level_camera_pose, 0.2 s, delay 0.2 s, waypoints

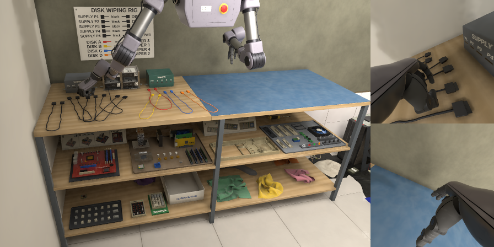R 327 548 1947, 0 100 0, 5 0 100, 96, tips 15 -12 123, 26 105 124, 5 106 125, -16 106 122, -40 102 103. L -569 710 1624, -7 98 16, 89 -1 45, 5, tips 15 -32 108, 22 -61 109, 5 -43 74, -11 -40 66, -27 -37 60. Base. Camera 736, 2 47 88, 100 -3 0
R582637737500600500505500600096t500500500i500500500m500500500r500500500l500500500 L358678656493598516589499545005t500500500i500500500m500500500r500500500l500500500 B500500500

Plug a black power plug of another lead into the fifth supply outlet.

L357685660493598516589498546006m500500499
